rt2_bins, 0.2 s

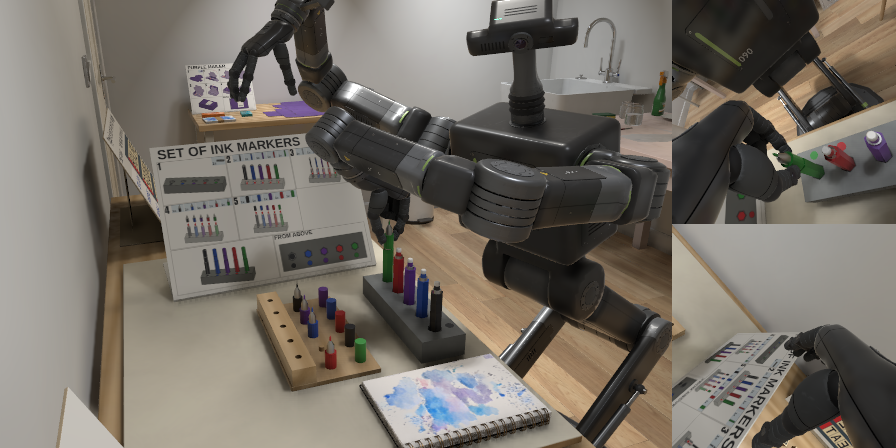R 449 -339 373, 0 0 -100, 100 0 0, 96, tips 15 -12 123, 21 106 124, 4 106 125, -13 107 122, -28 104 102. L 374 -53 140, 0 -1 -100, 100 -7 0, 4, tips 16 -33 124, 16 -60 125, 6 -45 62, -10 -43 56, -22 -42 50. Base. Camera 1026 709 536, -54 -77 -35, -81 58 -2

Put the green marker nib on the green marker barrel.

0 128 128 128 128 128 128 0 128 128 128 128 128 128 128 128 128 128 128 128 128 128 128 128 127 128 128 127 48 255 128 128 128 128 128 128 128 128 128 128 128 128 128 128 128 128 128 128
